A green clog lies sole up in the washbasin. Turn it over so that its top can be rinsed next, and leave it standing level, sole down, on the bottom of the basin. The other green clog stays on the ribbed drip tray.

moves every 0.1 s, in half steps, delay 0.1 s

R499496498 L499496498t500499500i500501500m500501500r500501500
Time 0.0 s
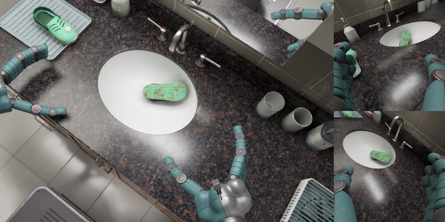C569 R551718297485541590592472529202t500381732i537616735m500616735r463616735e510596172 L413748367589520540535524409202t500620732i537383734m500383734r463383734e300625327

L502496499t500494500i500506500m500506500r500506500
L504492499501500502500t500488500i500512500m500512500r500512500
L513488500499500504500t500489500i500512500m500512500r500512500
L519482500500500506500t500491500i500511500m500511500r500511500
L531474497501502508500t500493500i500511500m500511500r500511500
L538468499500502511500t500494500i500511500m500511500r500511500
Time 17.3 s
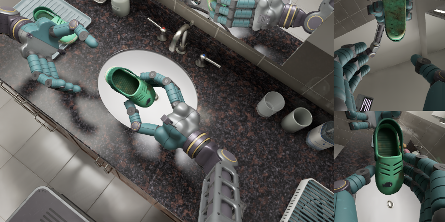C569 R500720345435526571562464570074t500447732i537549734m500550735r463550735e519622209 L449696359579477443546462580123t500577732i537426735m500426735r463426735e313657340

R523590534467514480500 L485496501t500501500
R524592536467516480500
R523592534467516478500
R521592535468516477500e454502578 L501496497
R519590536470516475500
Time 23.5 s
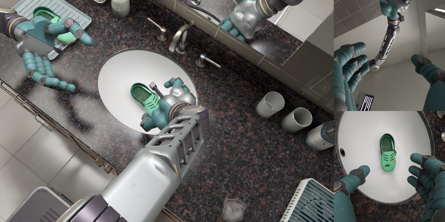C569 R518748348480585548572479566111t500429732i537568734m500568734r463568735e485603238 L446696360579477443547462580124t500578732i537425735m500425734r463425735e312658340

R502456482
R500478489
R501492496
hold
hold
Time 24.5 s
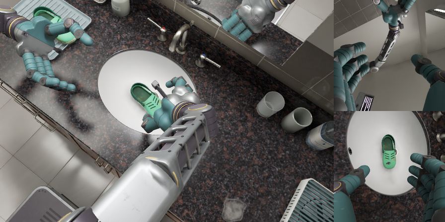C569 R519741345479586547571481567111t500429732i537568734m500568734r463568735e483597233 L446696360579477443547462580124t500578732i537425735m500425734r463425735e312658340

hold
hold
hold
hold
hold
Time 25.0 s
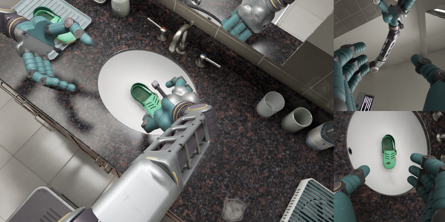C569 R519741345479586547571481567111t500429732i537568734m500568734r463568735e483597233 L446696360579477443547462580124t500578732i537425735m500425734r463425735e312658340

done
